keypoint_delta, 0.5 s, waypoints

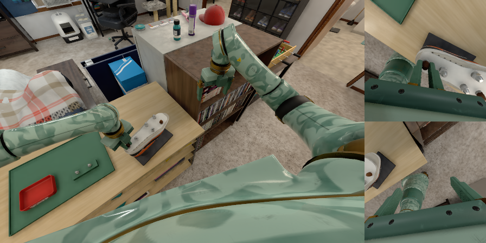R 128 398 408, 0 100 0, 95 0 31, 110. L -244 539 238, 0 100 0, 46 0 89, 15. Base. Camera 711, 0 83 56, 100 0 0

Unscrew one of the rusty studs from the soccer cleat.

R500500500 L500500501508501509492501488
